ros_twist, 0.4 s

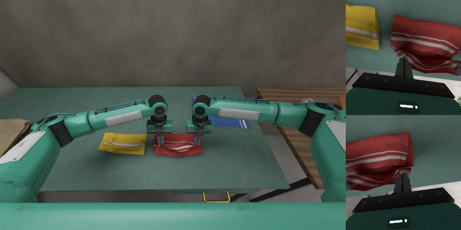R 468 -118 896, -25 0 -97, 0 -100 0, 2. L 468 59 897, -25 -1 -97, 0 -100 1, 2. Base. Head 0 50. Camera 130 0 1505, 64 0 -77, 0 -100 0

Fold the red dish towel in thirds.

right_twist: {linear: {x: 0.067, y: -0.002, z: -0.022}, angular: {x: -0.01, y: 0.48, z: 0.00}}
right_gripper: {position: 0.001}
left_twist: {linear: {x: 0.074, y: 0.001, z: -0.024}, angular: {x: 0.02, y: 0.46, z: -0.01}}
left_gripper: {position: 0.000}
cmd_vel: {linear: {x: 0.000, y: 0.000}, angular: {z: 0.000}}
head: {pan: 0.00, tilt: 0.00}
